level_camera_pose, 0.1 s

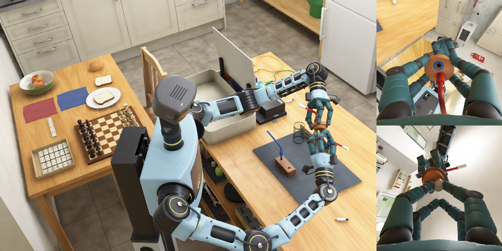R 348 1042 1133, 14 -41 90, -75 -64 -17, 9, tips 18 -13 130, 19 12 130, -19 5 130, -19 -5 130. L 352 1040 1187, -13 42 -90, 32 -84 -44, 34, tips 19 25 130, 19 -25 130, -19 -24 130, -19 25 130. Base. Camera 1394, -8 64 77, 99 13 0
R587761533514459590425436483009t500500500i500500500m500500500r500500500 L588760547487542410532416456034t500500500i500500500m500500500r500500500 B500500500

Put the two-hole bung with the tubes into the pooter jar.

R589763534514459590474410464000t500514493i500479489m500481489r500519489 L588759546488542410472412463018t499476491i502540479m502539478r502460479
